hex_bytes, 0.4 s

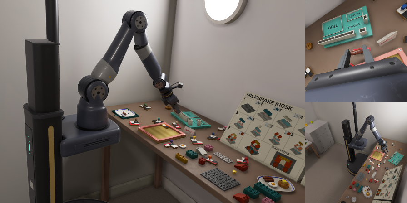R 178 503 1494, 51 80 32, 44 9 -90, 37. Base. Camera 609, 2 30 95, 100 -8 0

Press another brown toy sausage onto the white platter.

4863F85EE83381A876C15800800800
